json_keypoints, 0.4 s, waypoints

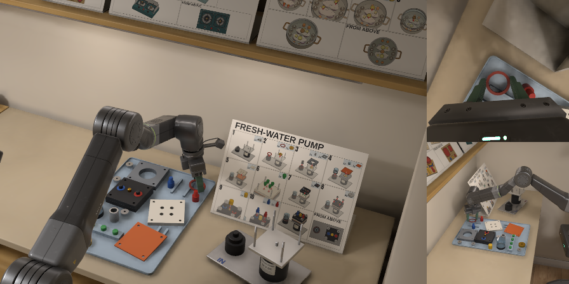R 783 -178 24, 9 -12 -99, -89 -45 -2, 53. Base. Camera -711 -540 1219, 81 17 -56, 23 -97 4
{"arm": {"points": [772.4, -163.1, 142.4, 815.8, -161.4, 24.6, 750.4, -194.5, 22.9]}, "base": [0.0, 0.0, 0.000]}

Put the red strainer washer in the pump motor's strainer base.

{"arm": {"points": [763.5, -163.3, 174.4, 801.3, -165.6, 56.6, 747.7, -192.6, 55.2]}}
